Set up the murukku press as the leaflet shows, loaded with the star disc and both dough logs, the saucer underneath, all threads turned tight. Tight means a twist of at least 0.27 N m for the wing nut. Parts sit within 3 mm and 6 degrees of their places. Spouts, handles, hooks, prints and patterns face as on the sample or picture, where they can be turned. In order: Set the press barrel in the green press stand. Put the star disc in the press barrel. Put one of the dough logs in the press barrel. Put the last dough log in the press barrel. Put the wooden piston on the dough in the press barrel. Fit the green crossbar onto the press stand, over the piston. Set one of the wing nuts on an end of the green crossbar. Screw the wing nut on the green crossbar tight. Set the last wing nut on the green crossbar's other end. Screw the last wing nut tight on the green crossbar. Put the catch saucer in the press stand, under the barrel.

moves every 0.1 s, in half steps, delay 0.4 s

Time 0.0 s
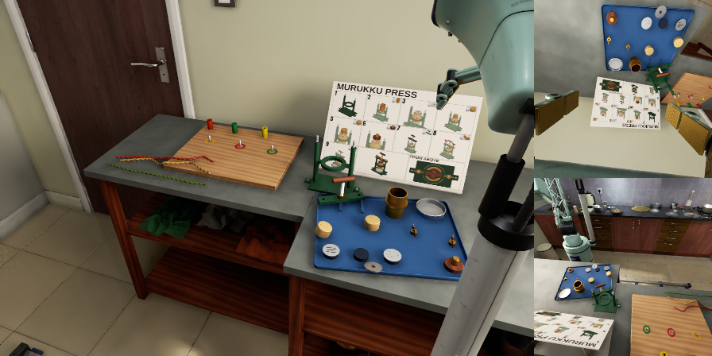C535 R619595445500581559403485520176e620489283

hold
B500501500
B500504500
B500509500
B500514500
B500518500
B500522500
B500526500
B500530500
B501535500
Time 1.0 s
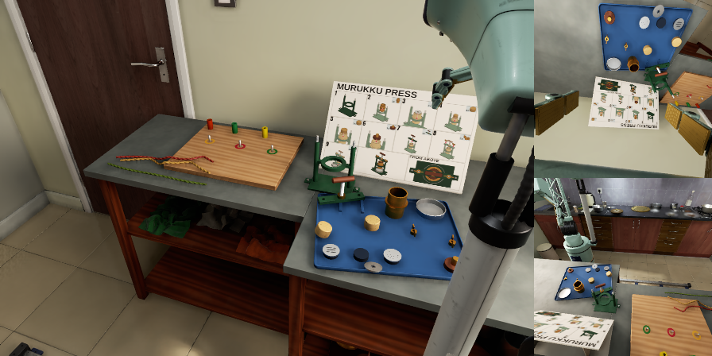C535 R615595446499581559403485520176e615489285

B501539500
B500542501
B500545501
B500549500
B500553500
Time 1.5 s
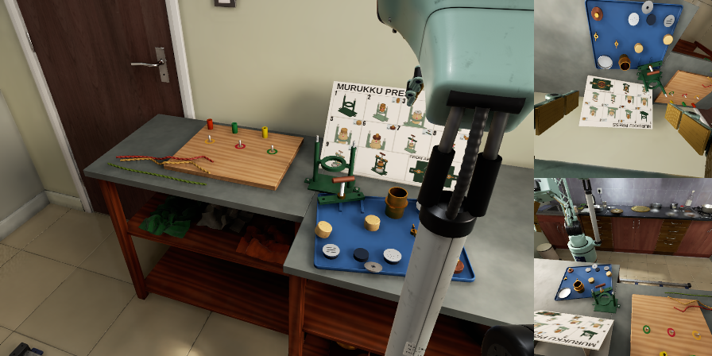C535 R600595452499581559403485520176e599489291

B501556500
B501558500
B500561500
B500563501
B501566501
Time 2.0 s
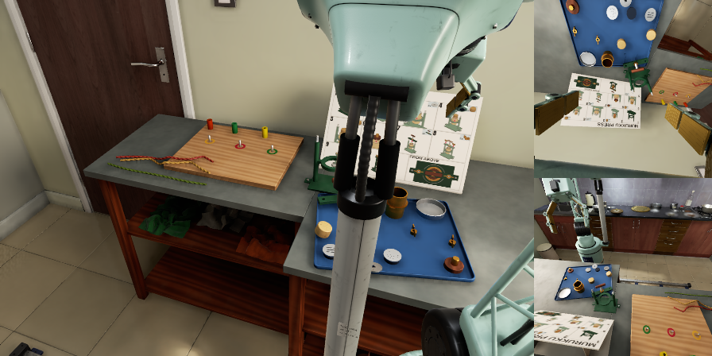C535 R576595460499581559403485520176e575489300

B501567500
B500569500
B500571500
B501572500
B501573500
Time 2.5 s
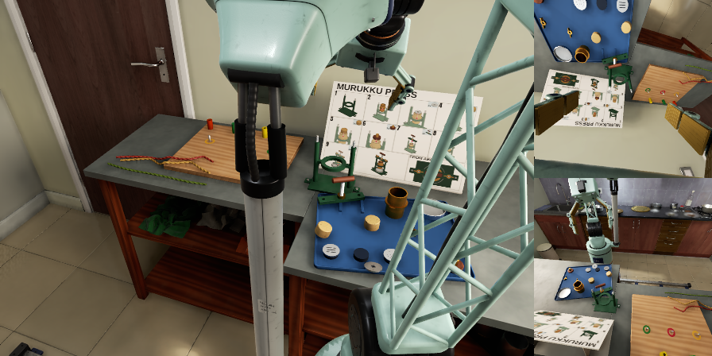C535 R545595472499581559403485519176e543489311

B500573501
B500574501
B501574501
B501574500
B501573500
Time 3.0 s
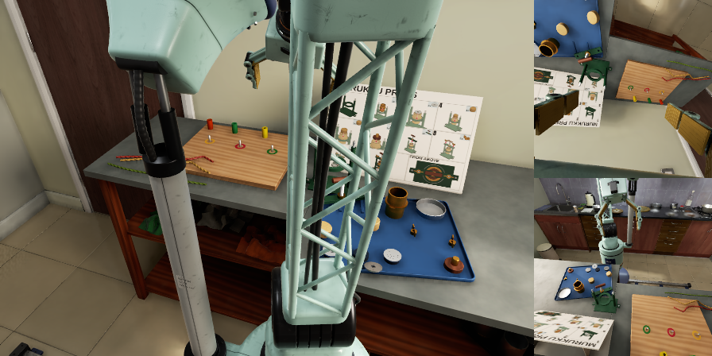C535 R509595485499581559403485519176e507489324

B501572500
B501571500
B501570500
B501569501
B500567501
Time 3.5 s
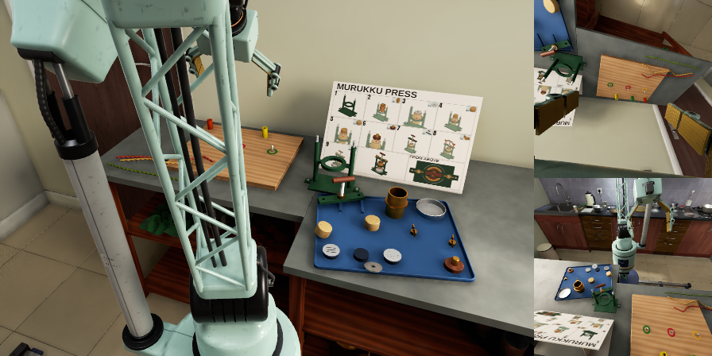C535 R476595497499581559403485519176e478489335

B500565500
B501563500
B501560500
B501557501
B501554500
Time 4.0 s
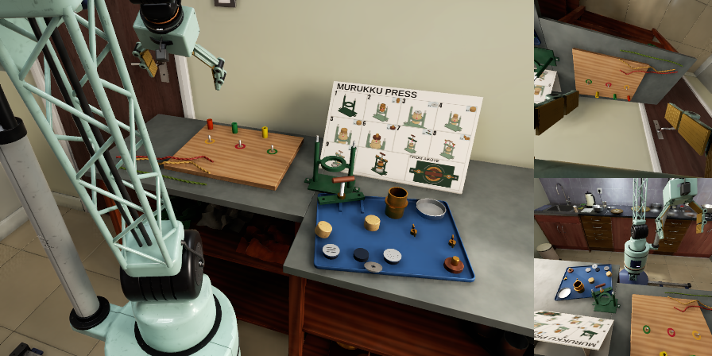C535 R438595511499581559403485519176e438489350

B501552500
B500548500
B500545501
B501541500
B501537500
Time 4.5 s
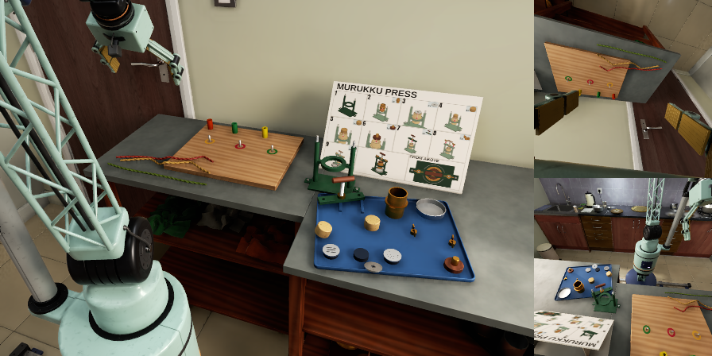C535 R409595522499581559403485519176e410489361

B500533500
B500529500
B501525500
B501520500
B500516500
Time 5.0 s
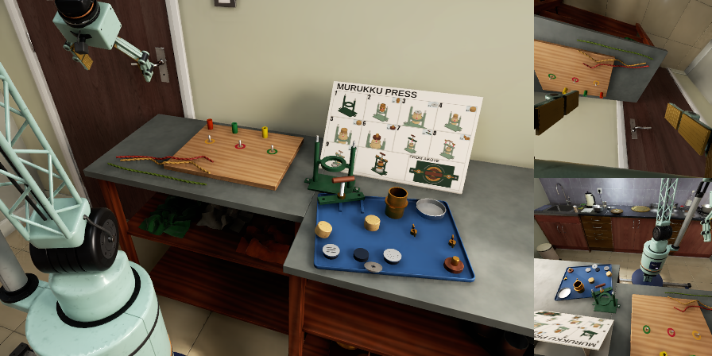C535 R388595529499581559403485519176e390489368

B500512500
B500507500
hold
hold
hold
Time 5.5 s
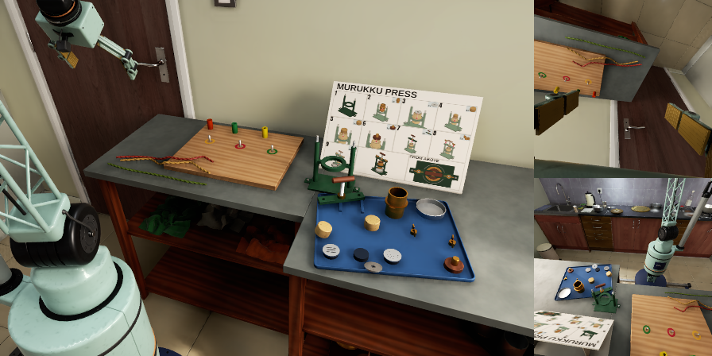C535 R378595533499581559403485519176e380489371

hold
R514504497499506503460
R532510494498514507460
R559518487498528513460
R582524481498540518460
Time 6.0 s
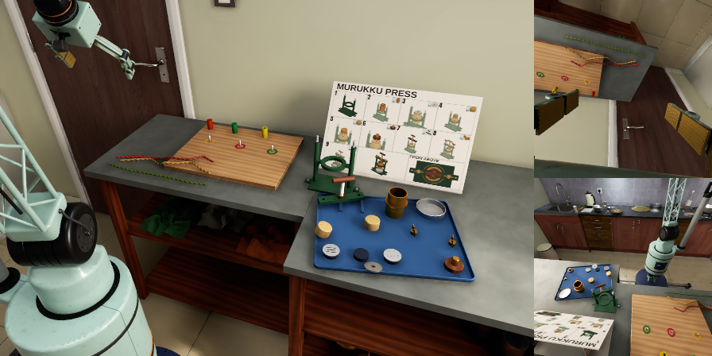C535 R377595533499581559403485519176e380489372

R596528478498548520460
R602530476496552520460
R606532475496554518460
R607532474496554518460
R607532474496554518473
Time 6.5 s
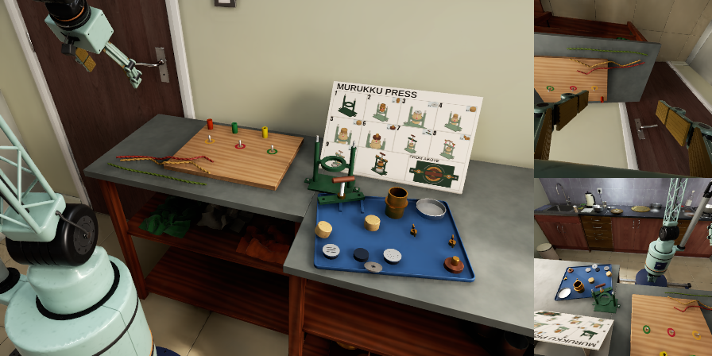C535 R390599530502582558412474540132e372489372

R607534474495556516500
R607536474495556516500
R609534472496556518500
R611534473496558518500
R611536473498558518500
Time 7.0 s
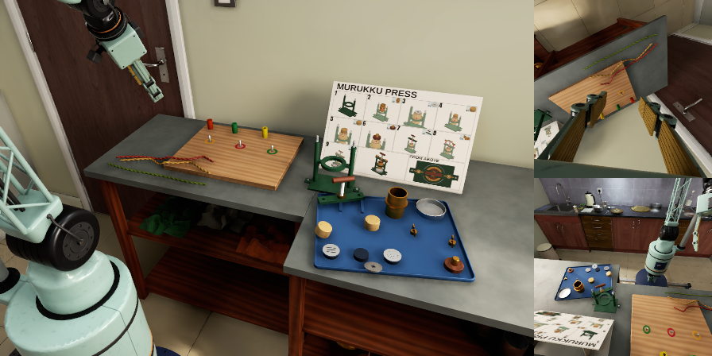C535 R417606524509584554446458574069e365488381

R609536474498556518500
R609536472498556518500
R611536473499556517500
R609534472499556515500
R609534472501554515500
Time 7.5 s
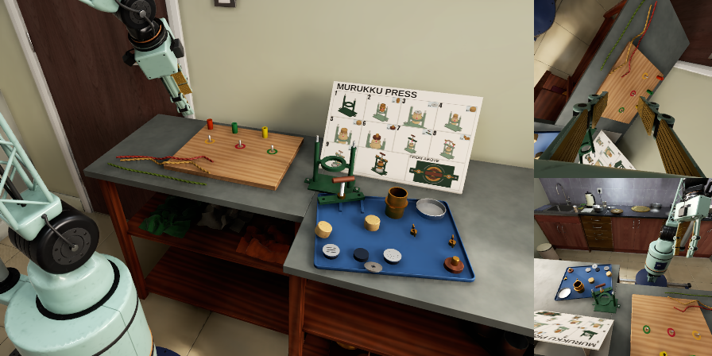C535 R445615517515587547497453588069e368485398

R609536474501554515500
R609536474503554516500
R608534476503552514500
R609534474503550514500
R609534474504550513500
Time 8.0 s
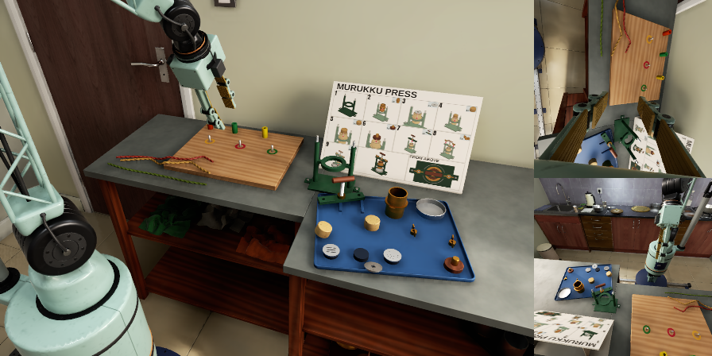C535 R473623510519589541546455577069e382484414

R610534476506550513500
R608532476506550511500
R608534476506548511500
R607534474508548510500
R608534476510546509500
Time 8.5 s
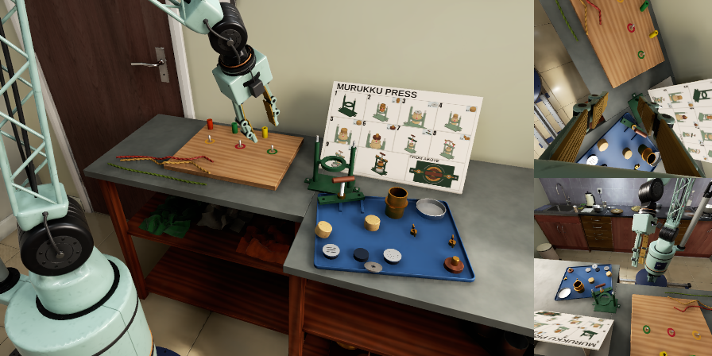C535 R501632503520591537581463545069e403487425

R608534476510546509500
R608534476509546508500
R608532476511546507500
R606534477511544507500
R608534476513542506500
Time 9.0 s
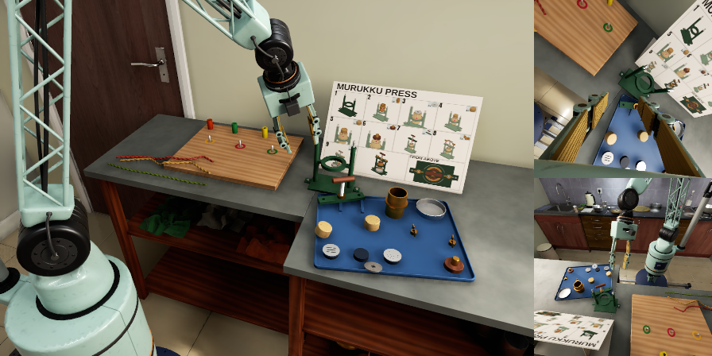C535 R529641496523591535596474505069e426492431

R609532478513542506500
R608532476513542506500
R607536479514542504500
R605536479514542504500
R595534481513536502500
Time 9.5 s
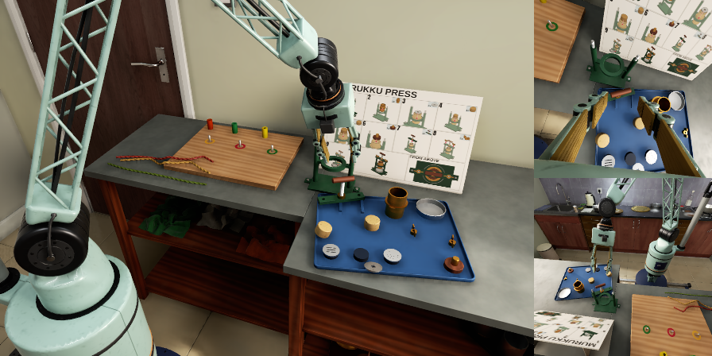C535 R557649489527590535593486465069e448501432

R577532485511528501500
R554526490508520499500
R535522497506514498500
R519516500503508497500
R508512499
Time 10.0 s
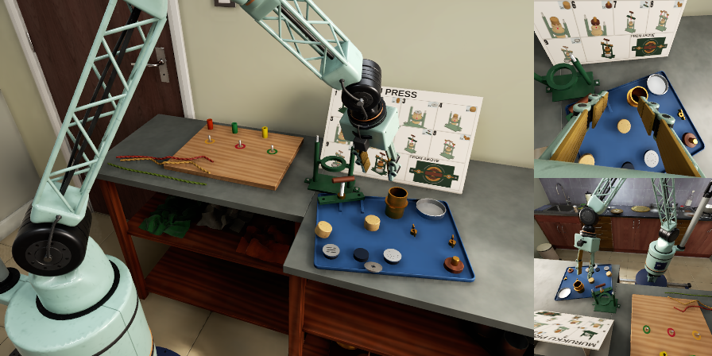C535 R583658483532588535576498435069e467512432

R503506501499502498500
hold
hold
hold
R504514501
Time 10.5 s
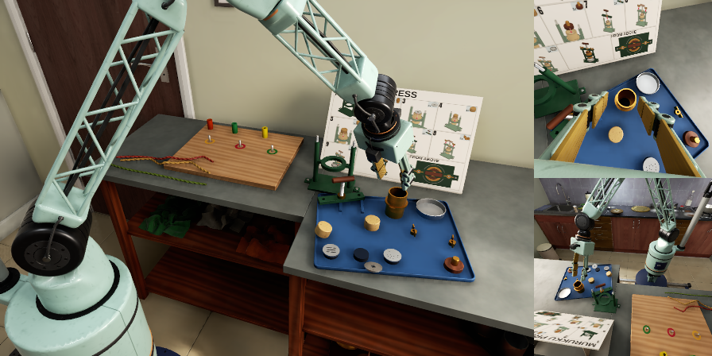C535 R590663481535587535570501428069e471514432

R511528501
R518546502
R520552502
R513552502
R506542500499502498500
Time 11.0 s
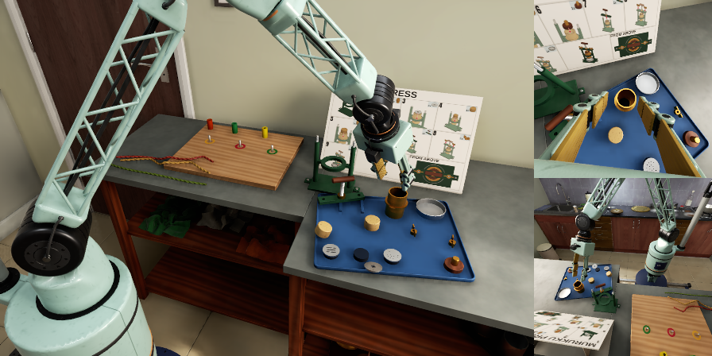C535 R591664481536587535569500428069e473516432

R500528500
R500522500
R500514500
R500506500
R500502500
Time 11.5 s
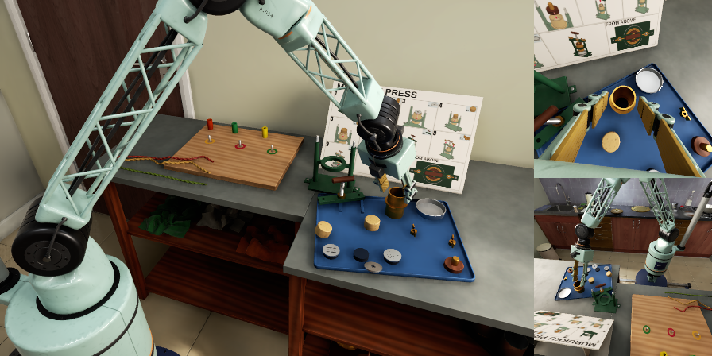C535 R594676482536587534569500428069e481522434

hold
R500500500500500500476
hold
hold
hold
hold
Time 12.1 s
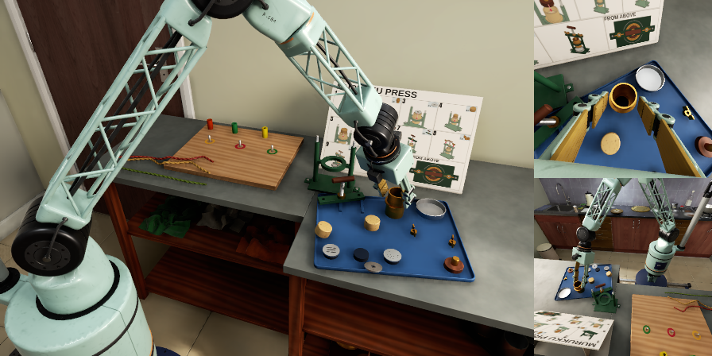C535 R594679482536587534569500428069e481523434

hold
hold
hold
hold
hold
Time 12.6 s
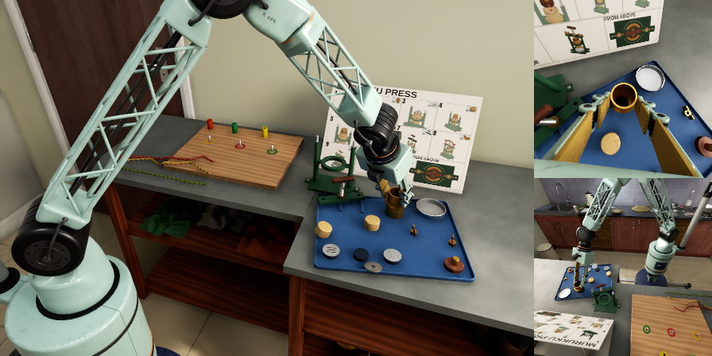C535 R594679482536587534569500428055e481523434

R492486496
R480466492
R461436490500498500500
R445416493501496502500
R433408501501492502500
R425412515499488503500
R418424532499484503500
R414436546499480503500
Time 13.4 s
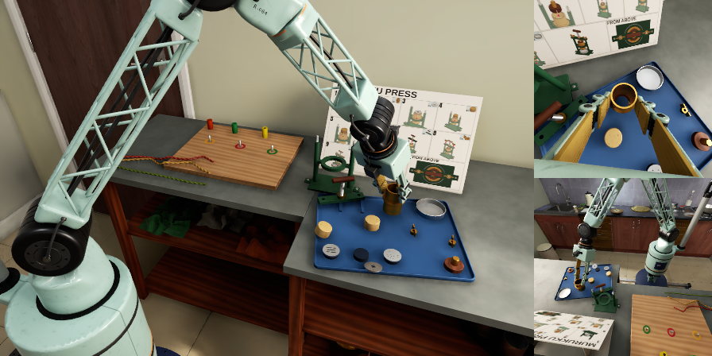C535 R588670480536586535569500428055e472515432

R414448558501476502500
R415456569501474502500
R418466576501474502500
R422474583503472501500
R436492591503470501500
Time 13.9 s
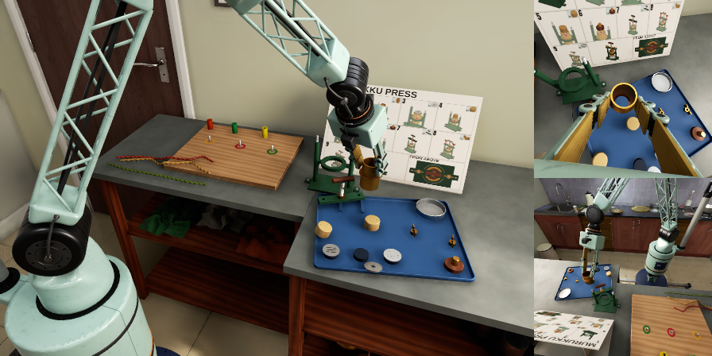C535 R568651488531587538578499437055e451502432

R454512596503470501500
R487532580503478501500
R515540556504488501500
R523534532
R519524519504498501500
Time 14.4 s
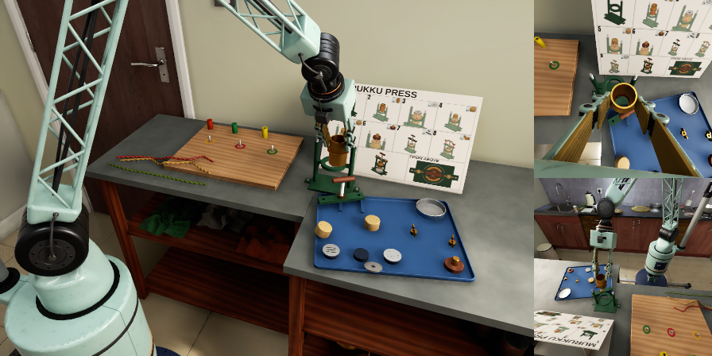C535 R549645509522587543590499457055e444500439

R513512506
R507506502
R503502501
hold
hold
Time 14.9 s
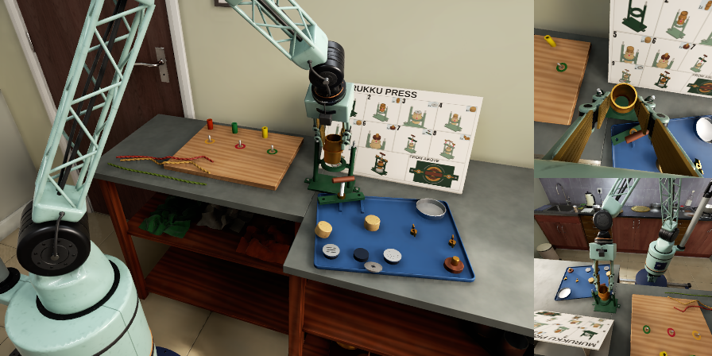C535 R552653520517587546594501465055e453506444

hold
R502504499
R502510499
R502512499502500499500
R500506500
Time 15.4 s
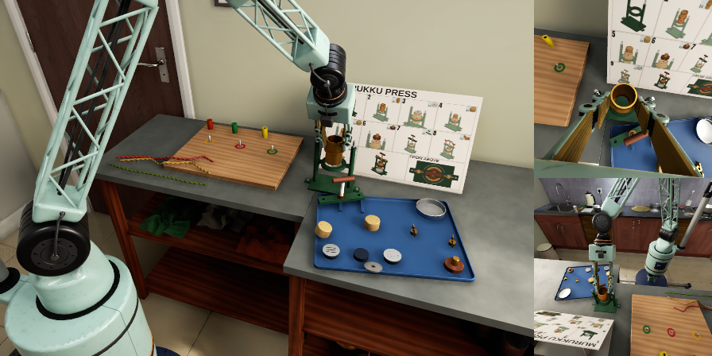C535 R552654521517587546594500465055e454506444

hold
hold
R500498500
hold
R500500500
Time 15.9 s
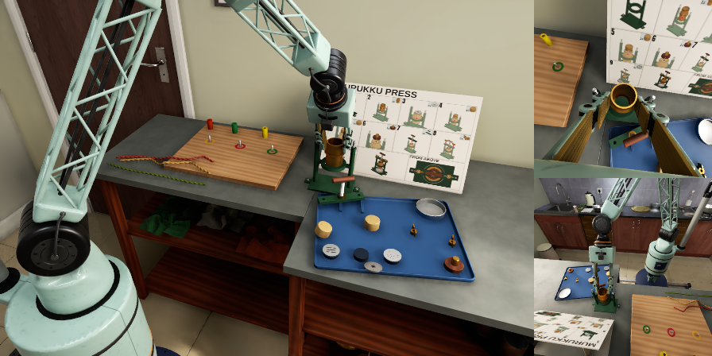C535 R553656521517587547594500465055e455507445

R497510499
R498522501
R500530500
R502534499
R501530497
R500524500
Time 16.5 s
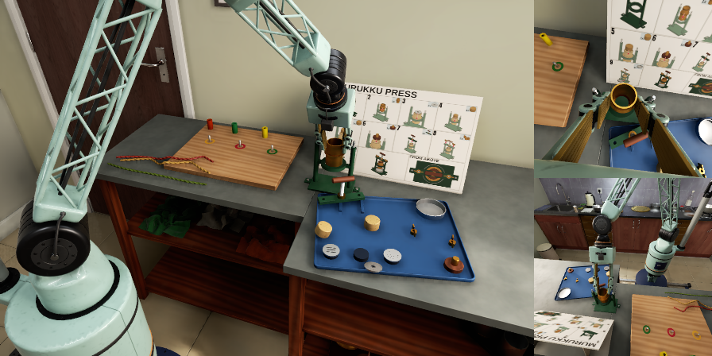C535 R552658521517587547594500465055e456508446

R497512499
R498508501
hold
hold
hold
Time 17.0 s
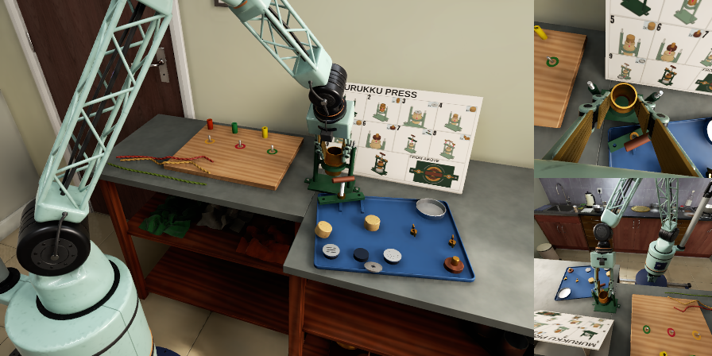C535 R553666521517587547594500465055e460511447

R500502500500500500510
R500502500500500500507
hold
hold
hold
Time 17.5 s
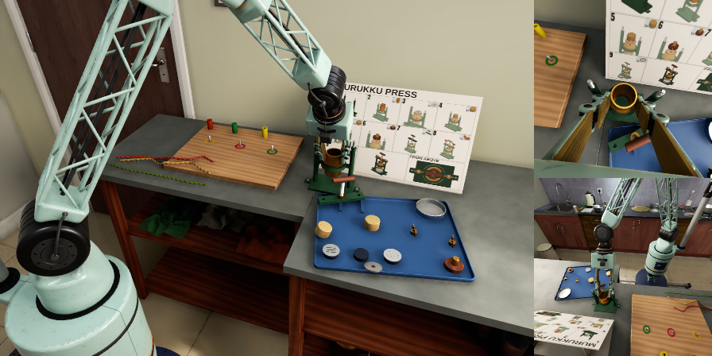C535 R552667521517587547594500465055e460511447

hold
R498486488
R493472473498498501500
R492456444496498501500
R492456420491496503495
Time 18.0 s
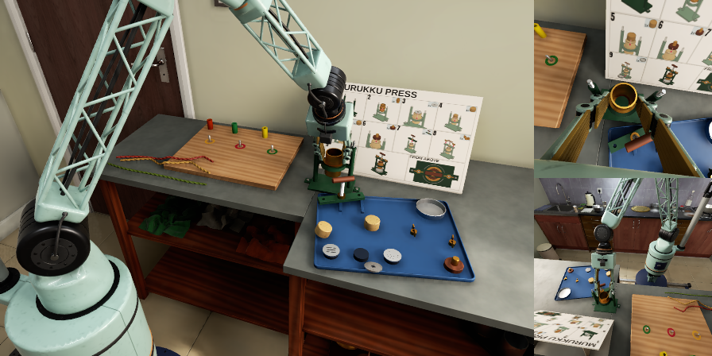C535 R552667521517587547594500465062e461511447

R501468396485494505500
R509488389478492510500
R519514388472492511500
R524530389468492511500
R529542393465492510500
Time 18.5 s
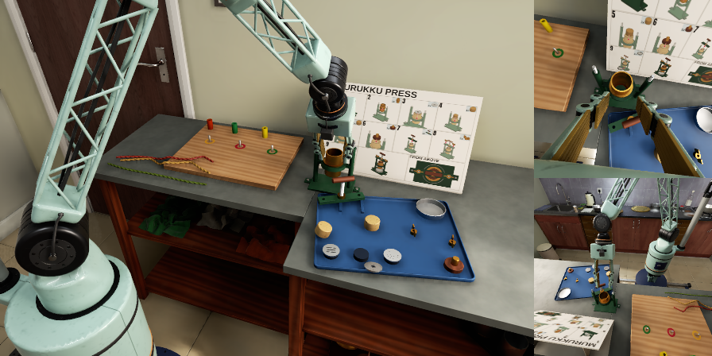C535 R551657505515589543595499468057e454505438

R530548395465492510500
R531548397463494510500
R532550394463494508500
R533550396462494506500
R531550397462494506500
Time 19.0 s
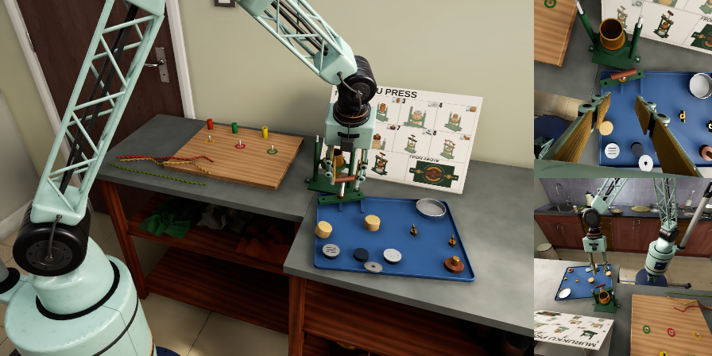C535 R556665476504598521597501475057e463510434

R531550397461494505500
R529550399463494502500
R525548411466494501500
R520542428473494501500
R513532451480496498500
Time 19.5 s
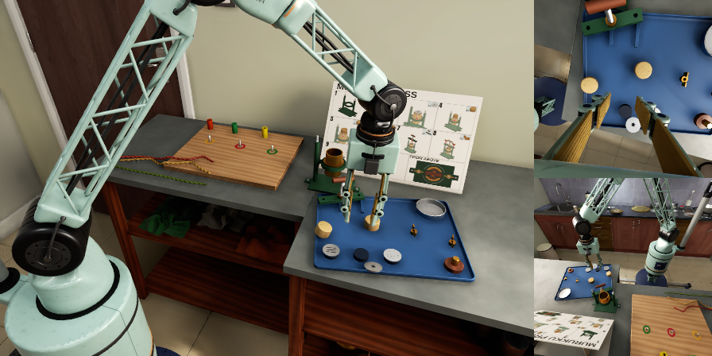C535 R564677449496600492598503480057e478520435

R507522470487498498500
R503516484491498499500
R504514492
hold
hold
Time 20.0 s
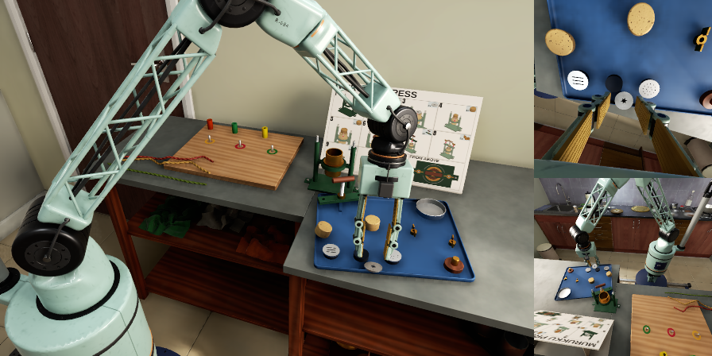C535 R568687432495596474599501483057e486527435

hold
R499508496499502498500
R497516492
R499520490
R499518492
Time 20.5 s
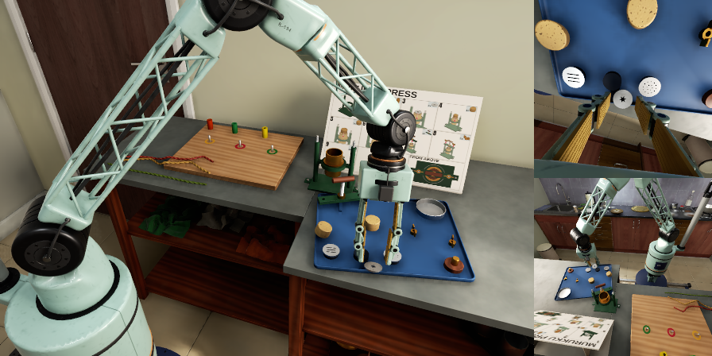C535 R569688431495596472599500484057e487528436

R499512496
R499508498
hold
hold
R500500500500502500488
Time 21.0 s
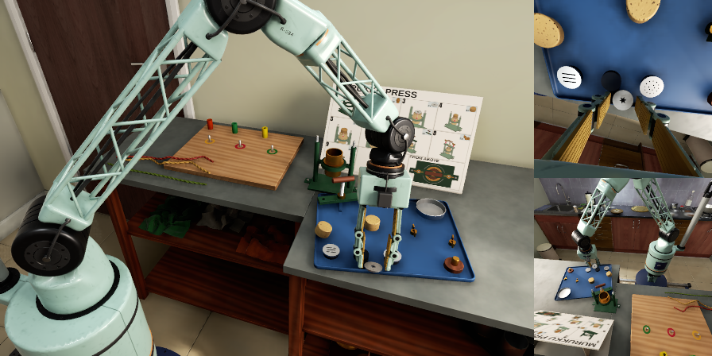C535 R568692430495596471599500483057e489530436

hold
hold
hold
hold
hold
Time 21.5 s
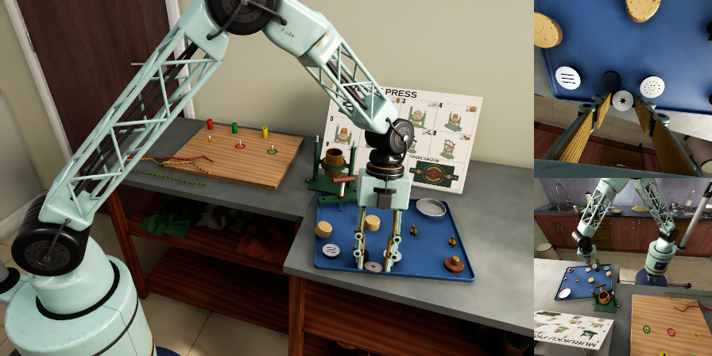C535 R568693430495596471598500482057e489530436

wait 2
R497488509500498500500
R494472525501496502500
R486454553503492501500
R479446577505488503500
R470444592508486504500
R469450597509484503500
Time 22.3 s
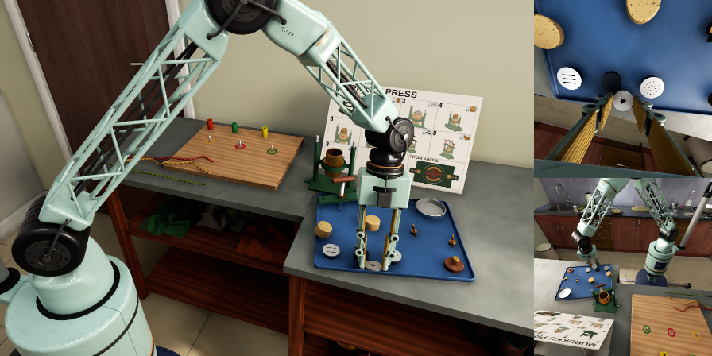C535 R568690432495596471599500484046e488529437

R466454600509482503500
R465456603509482503500
R466458604512482504500
R467458602512482504500
R467456602514482504500
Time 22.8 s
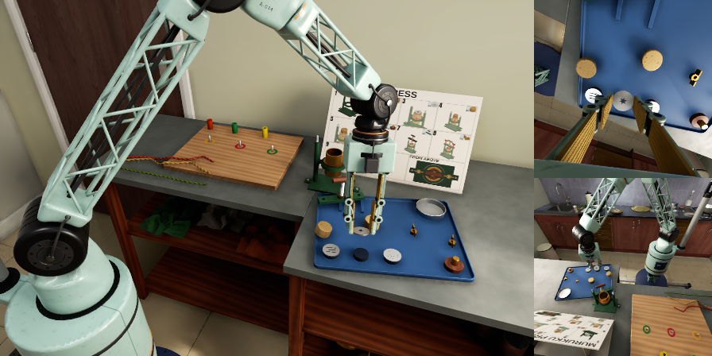C535 R561677455498597476600502498046e476521445

R465456603514480504500
R465456603514480504500
R466456604513480502500
R470460605513482502500
R474464606514482504500
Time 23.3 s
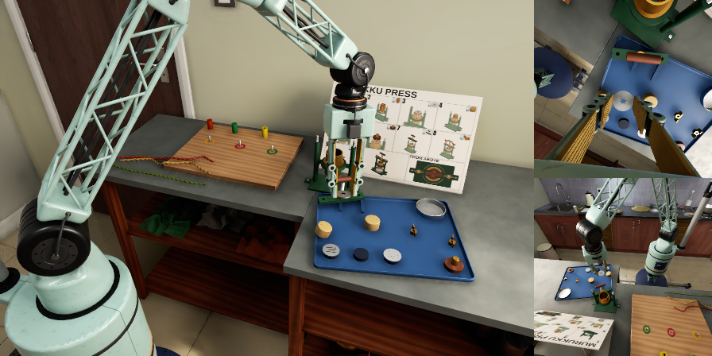C535 R552665482500599484599503515046e465515453

R490476609514480504500
R505490610516482503500
R526510588511488502500
R537522561509492501500
R536526537
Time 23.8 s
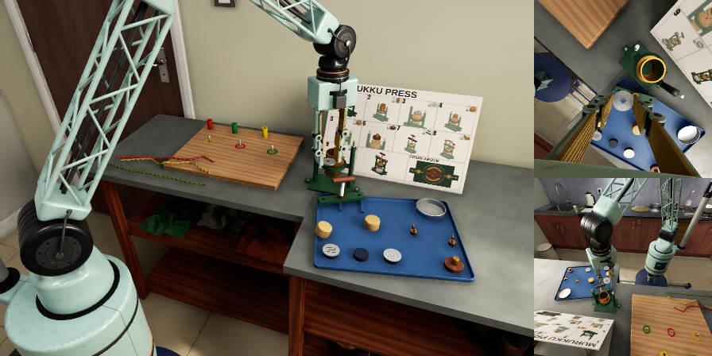C535 R546655510501600494594501533046e458513461

R527520518
R517512507
R511508502
R504502501
hold
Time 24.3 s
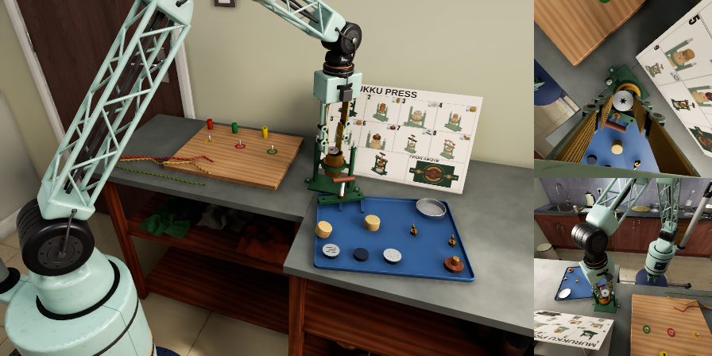C535 R553659525499600499592501539046e465521468

hold
hold
hold
hold
R503500501
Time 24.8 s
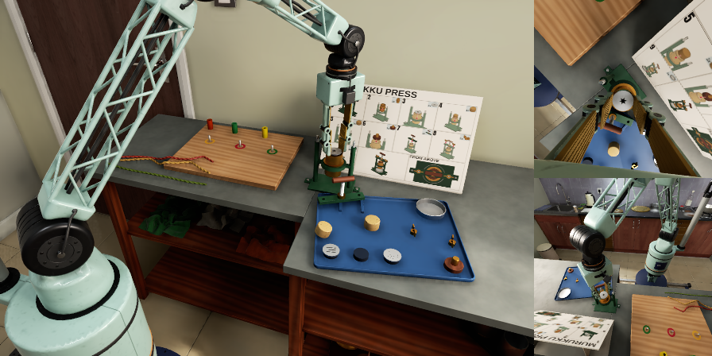C535 R554660525500600500592500539046e466522468

hold
hold
hold
R497500499
hold
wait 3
